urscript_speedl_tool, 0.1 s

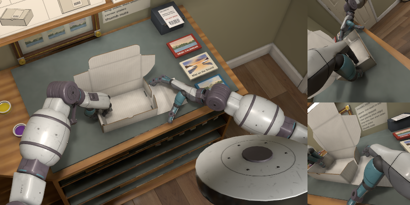R 65 1413 861, -76 58 -29, -38 -3 92, 119, tips 22 -37 138, 30 151 138, 6 153 139. L -175 1385 782, -7 99 8, -92 -3 -38, 3, tips 22 -44 152, 23 -79 154, 9 -55 82. Base. Camera 2261, 3 85 52, 100 -3 0

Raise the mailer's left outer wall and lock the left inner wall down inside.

speedl(in_tool([0.000, 0.000, 0.000, 0.00, 0.00, 0.00]), a=5) # right
rq_move(0) # right
set_thumb([0.000, 0.000, 0.000]) # right
set_index([0.000, 0.000, 0.000]) # right
set_middle([0.000, 0.000, 0.000]) # right
speedl(in_tool([0.003, -0.014, 0.006, -0.23, -0.04, 0.02]), a=5) # left
rq_move(255) # left
set_thumb([-0.010, 0.100, 0.030]) # left
set_index([-0.021, -0.108, 0.030]) # left
set_middle([0.000, 0.000, 0.000]) # left
set_base([0.000, 0.000, 0.00])
